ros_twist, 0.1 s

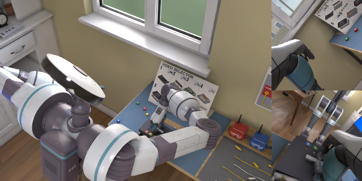R 562 -45 80, -8 -1 -100, -99 10 8, 0, tips 24 44 133, 27 71 135, 9 56 79. L 533 432 128, 43 18 -88, -89 27 -37, 81, tips 21 11 153, 21 -127 153, 9 -54 93. Base. Camera -398 -633 1549, 56 43 -71, 60 -80 -1

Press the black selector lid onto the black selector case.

right_twist: {linear: {x: 0.003, y: -0.004, z: -0.021}, angular: {x: 0.00, y: 0.00, z: 0.00}}
right_gripper: {position: 0.000}
right_thumb: {thumb_x: 0.000, thumb_y: 0.000, thumb_z: 0.000}
right_index: {index_x: 0.000, index_y: 0.000, index_z: 0.000}
right_middle: {middle_x: 0.000, middle_y: 0.000, middle_z: 0.000}
left_twist: {linear: {x: 0.000, y: 0.000, z: 0.000}, angular: {x: 0.00, y: 0.00, z: 0.00}}
left_gripper: {position: 0.081}
left_thumb: {thumb_x: 0.000, thumb_y: 0.000, thumb_z: 0.000}
left_index: {index_x: 0.000, index_y: 0.000, index_z: 0.000}
left_middle: {middle_x: 0.000, middle_y: 0.000, middle_z: 0.000}
cmd_vel: {linear: {x: 0.000, y: 0.000}, angular: {z: 0.00}}
